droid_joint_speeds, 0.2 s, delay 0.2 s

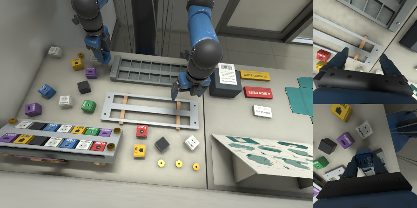R joints 6 -20 133 -1 -113 -66, 298 -242 99, 0 -1 -100, -86 51 0, 44. L joints -18 24 86 0 -110 18, 549 67 120, 0 0 -100, 0 100 0, 94. Torso joints 723. Base. Camera 796 -127 644, -39 12 -91, 18 98 6

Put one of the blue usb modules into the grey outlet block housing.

[-1.10, 0.27, -0.22, -0.01, -0.05, 0.67, 0.65, 0.00, 0.00, 0.00, 0.00, 0.00, 0.00, 0.00, 0.000, 0.000, 0.000, 0.00]
